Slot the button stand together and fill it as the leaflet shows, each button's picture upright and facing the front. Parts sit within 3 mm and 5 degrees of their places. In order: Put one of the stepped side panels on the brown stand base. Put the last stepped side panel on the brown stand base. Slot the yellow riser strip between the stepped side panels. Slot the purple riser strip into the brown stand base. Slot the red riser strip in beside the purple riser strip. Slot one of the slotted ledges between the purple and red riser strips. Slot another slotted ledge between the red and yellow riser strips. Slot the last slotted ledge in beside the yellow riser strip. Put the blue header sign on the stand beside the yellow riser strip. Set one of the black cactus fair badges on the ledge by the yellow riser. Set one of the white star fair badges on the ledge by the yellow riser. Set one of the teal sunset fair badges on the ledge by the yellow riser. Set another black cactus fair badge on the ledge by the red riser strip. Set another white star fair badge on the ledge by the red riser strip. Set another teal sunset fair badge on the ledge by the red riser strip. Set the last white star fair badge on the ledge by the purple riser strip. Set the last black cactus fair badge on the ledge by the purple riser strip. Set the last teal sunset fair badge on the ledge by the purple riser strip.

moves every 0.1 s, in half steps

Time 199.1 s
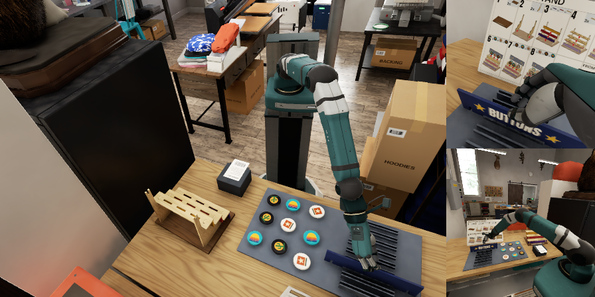C543 R589715337546585476453500412011t515534625i524560625m507560625e567619447

hold
R498500500
R496500497
hold
hold
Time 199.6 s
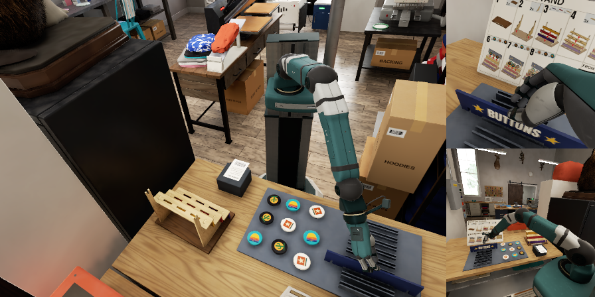C543 R588715336546585475453500412011t515534625i524560625m507560625e566620447

hold
R500512502
R500524502500502498500
R498526500
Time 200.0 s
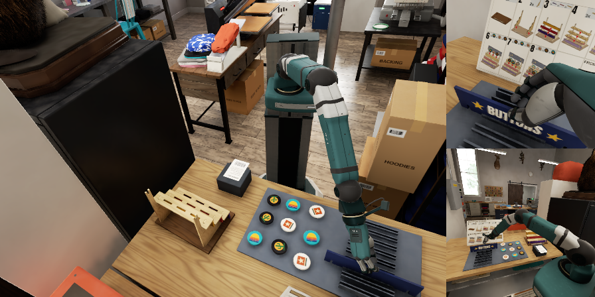C543 R588718337547585475453501412011t515534625i524560625m507560625e566621446

R498522500
R500522500
R500520500
R500512500
